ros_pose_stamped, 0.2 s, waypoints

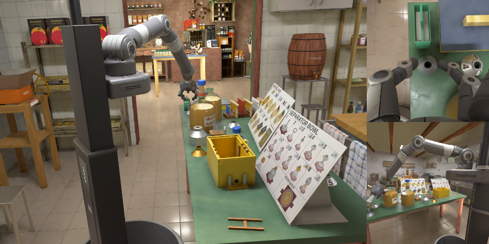R 739 454 115, 33 44 -83, 80 -60 0, 40, tips 0 -33 176, 30 124 157, 0 30 178, -30 125 157. Base. Camera -428 -1214 629, 52 79 -32, 82 -56 -4
pose: {position: {x: 0.7386, y: 0.4538, z: 0.1155}, orientation: {x: -0.856, y: -0.427, z: -0.259, w: 0.130}}
gripper: {position: 0.0396}
thumb: {thumb_x: 0.0000, thumb_y: -0.0327, thumb_z: 0.1760}
index: {index_x: 0.0303, index_y: 0.1243, index_z: 0.1572}
middle: {middle_x: 0.0000, middle_y: 0.0302, middle_z: 0.1778}
ring: {ring_x: -0.0303, ring_y: 0.1249, ring_z: 0.1568}
base: {forward: 0.0000, left: 0.0000, turn_left: 0.000}

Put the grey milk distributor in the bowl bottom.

pose: {position: {x: 0.7396, y: 0.4528, z: 0.0937}, orientation: {x: -0.856, y: -0.427, z: -0.260, w: 0.131}}
thumb: {thumb_x: 0.0000, thumb_y: -0.0324, thumb_z: 0.1759}
index: {index_x: 0.0303, index_y: 0.1243, index_z: 0.1571}
middle: {middle_x: 0.0000, middle_y: 0.0303, middle_z: 0.1777}
ring: {ring_x: -0.0303, ring_y: 0.1255, ring_z: 0.1568}
